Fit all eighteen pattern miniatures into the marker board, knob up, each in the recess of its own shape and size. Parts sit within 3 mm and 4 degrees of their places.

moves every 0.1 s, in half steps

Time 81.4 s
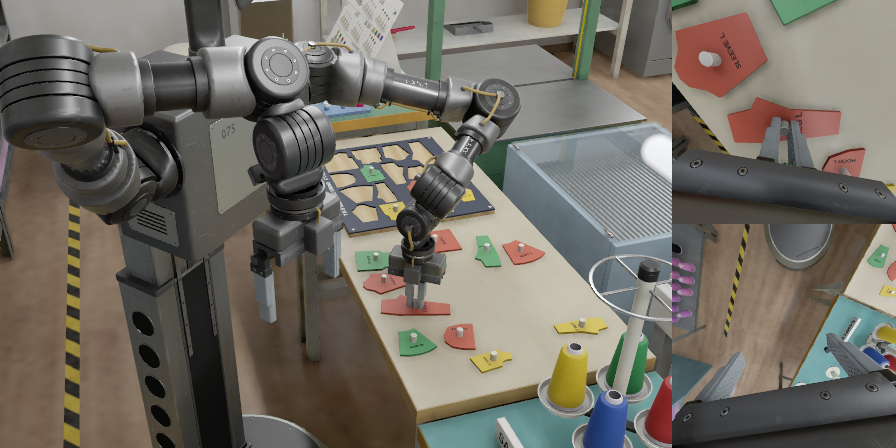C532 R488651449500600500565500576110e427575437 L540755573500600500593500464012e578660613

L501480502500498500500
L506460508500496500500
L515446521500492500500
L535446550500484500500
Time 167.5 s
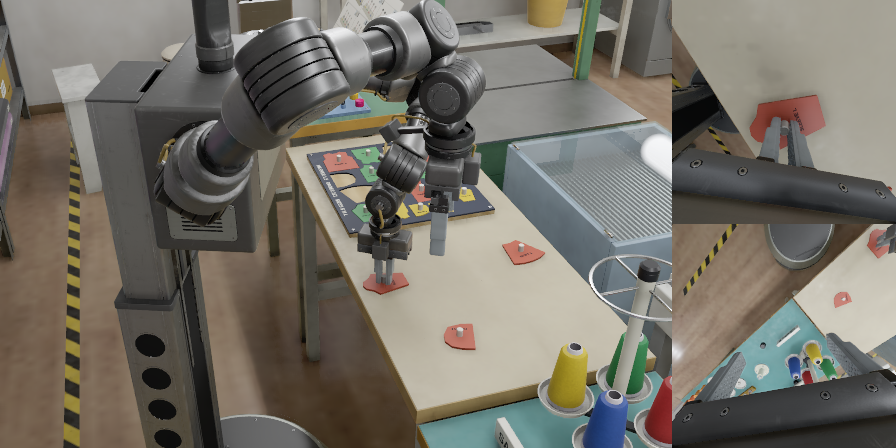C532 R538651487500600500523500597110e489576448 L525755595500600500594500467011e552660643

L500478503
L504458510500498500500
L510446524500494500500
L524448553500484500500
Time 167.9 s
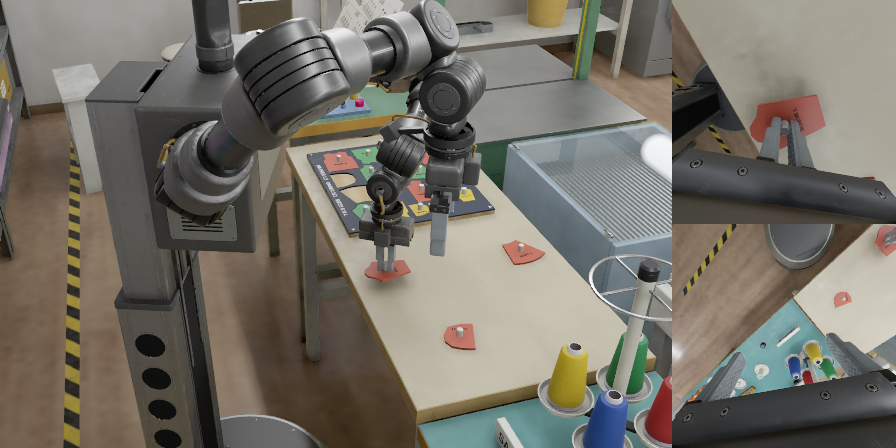C532 R538651486500600500523500597110e489576448 L526746598500600500595500470011e552654646

L534462583500474500500
L540480602499468501500e470464626
L539492610499466501500e457476631
L539498612500466500500e447484627
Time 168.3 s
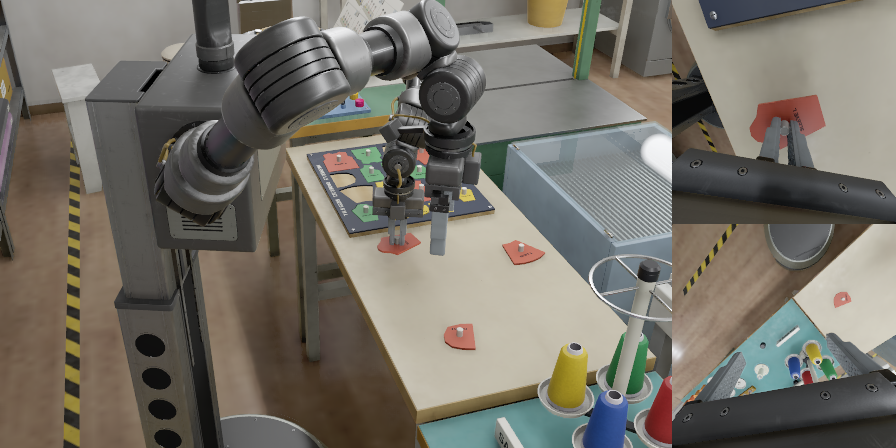C532 R538651487500600500522500597110e489576448 L534743618500600499600500491011e547647669

L535500611501466499500e442486621
L533500613501466499500
L530500610500466500500
L528500615500466500500
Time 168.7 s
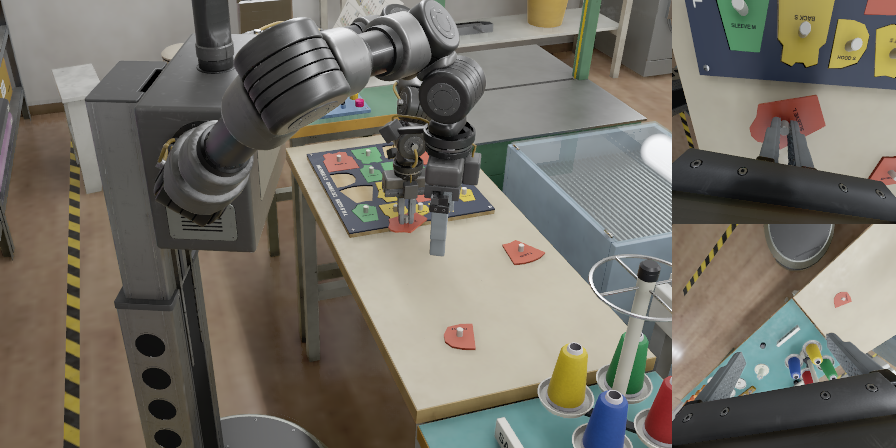C532 R538651487500600500523500597110e489575448 L540743641500600499599500515011e534645692

L523500614500466500500
L522500616501464499500
L521500614501464499500
L516498616503466500500e430490555
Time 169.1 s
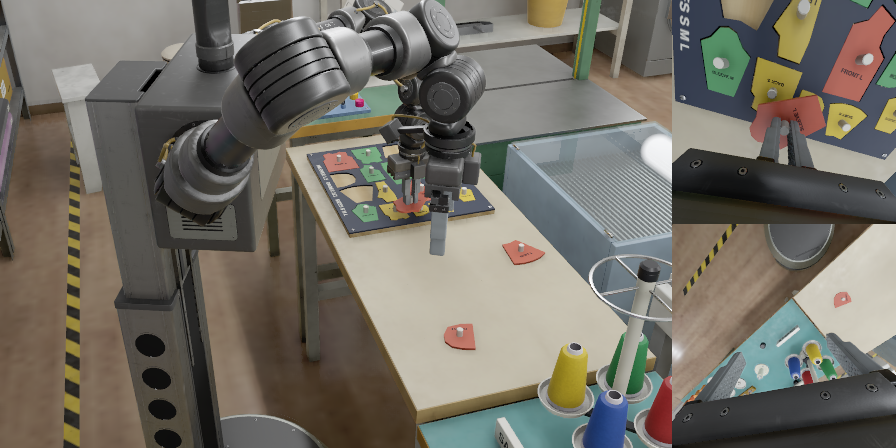C532 R538651487500600500523500597110e489575448 L545743664500600500592500538011e518644708

L512498614501466501500e436488547
L511500616500466500500e433492544
L508500616500466500500e436500538
L505498619501464499500e444498532
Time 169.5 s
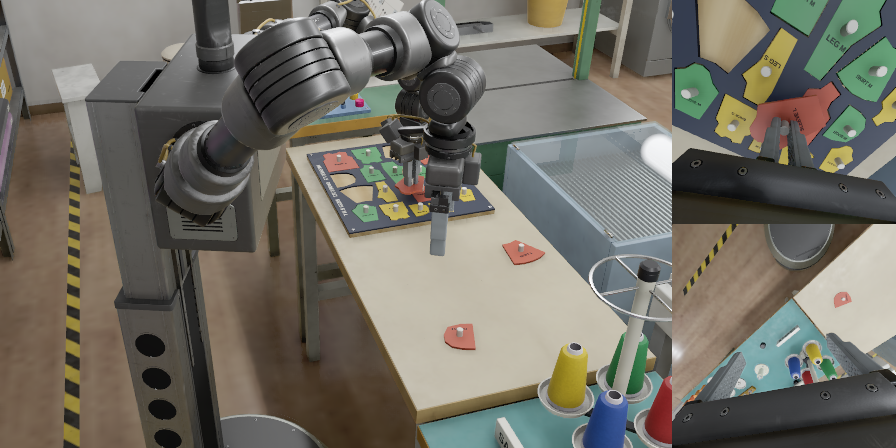C532 R538651487500600500522500597110e489576448 L546743687500600499581501559011e505643717

L502500616501464499500
L498500615501466499500
L495500615500466500500
L492500618500466500500
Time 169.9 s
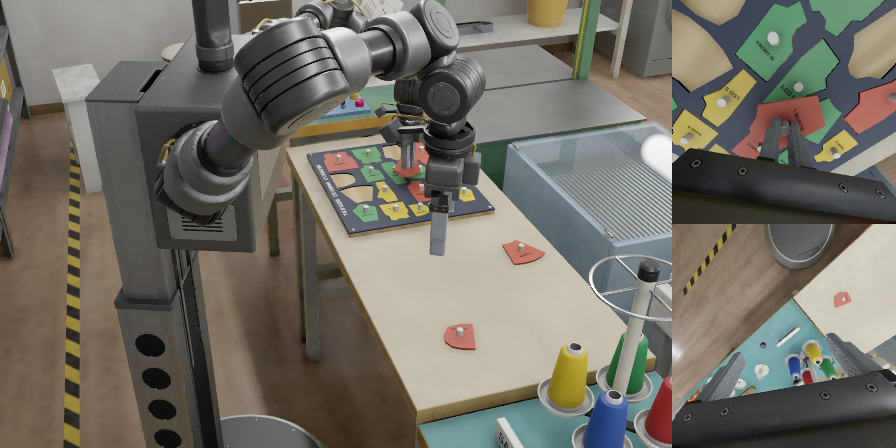C532 R538651487500600500522500597110e489576448 L546743710500600499564501577011e495643721

L491500616500466500500
L487498615503466500500
L485500611503466500500
L485502602503470500500
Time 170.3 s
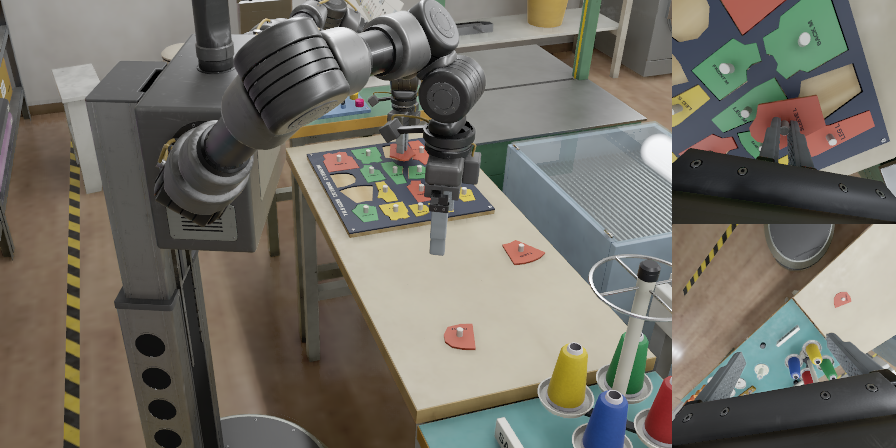C532 R538651487500600500523500597110e489576448 L544743730500600500547500588011e491644723

L486506589500474500500
L487514571500480500500
L490520551501486499500e517506497
L495522528503492500500e514504494
